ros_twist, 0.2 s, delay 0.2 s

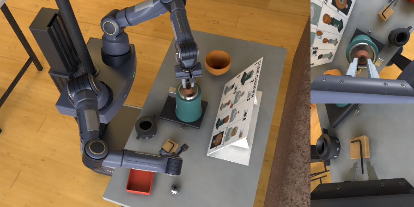R 449 -314 31, -32 47 -82, 83 -28 -48, 24. L 493 -40 246, -1 0 -100, -94 -35 1, 26. Base. Camera 714 -918 1503, -22 50 -84, 96 28 -9

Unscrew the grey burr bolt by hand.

right_twist: {linear: {x: 0.015, y: -0.023, z: 0.050}, angular: {x: 0.00, y: 0.00, z: 0.00}}
right_gripper: {position: 0.024}
left_twist: {linear: {x: 0.000, y: 0.000, z: 0.000}, angular: {x: 0.00, y: 0.00, z: 0.00}}
left_gripper: {position: 0.000}
cmd_vel: {linear: {x: 0.000, y: 0.000}, angular: {z: 0.00}}
